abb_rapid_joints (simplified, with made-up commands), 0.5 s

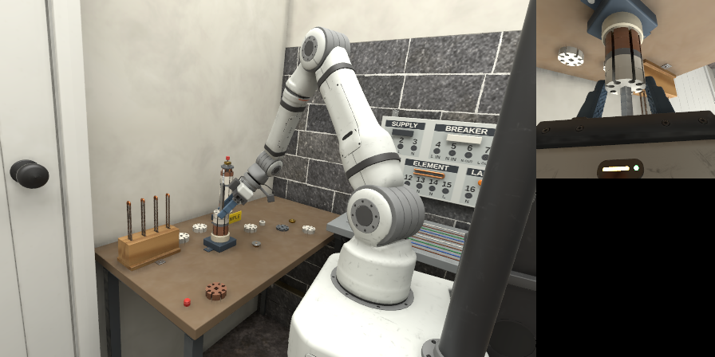R joints 32 30 122 78 37 -136, 549 -150 122, 53 37 -76, -57 82 0, 51. Torso joints 449. Base. Camera 42 585 450, 42 -88 -23, -89 -45 9
MoveAbsJ [32.0,30.5,122.3,77.9,37.5,-135.9], v10, fine, tool0;
g_MoveTo 50.9;
Set_torso [448.6];
Set_base [0.0,0.0,0.0];

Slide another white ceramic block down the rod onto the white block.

MoveAbsJ [32.3,30.5,122.6,78.8,37.8,-137.1], v10, fine, tool0;
g_MoveTo 67.9;
Set_base [0.1,0.0,0.0];
